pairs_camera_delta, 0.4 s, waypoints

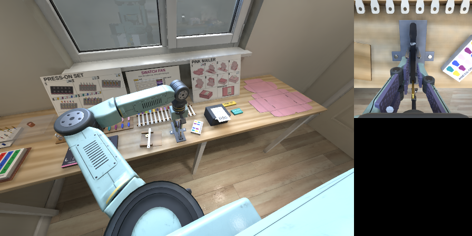R 8 50 678, 0 67 74, 97 -19 18, 14. Base. Camera 592, 0 -67 -74

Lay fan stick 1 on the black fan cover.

position x=-22 y=-49 z=-14 rotation rx=-0.1 ry=+0.0 rz=+0.0
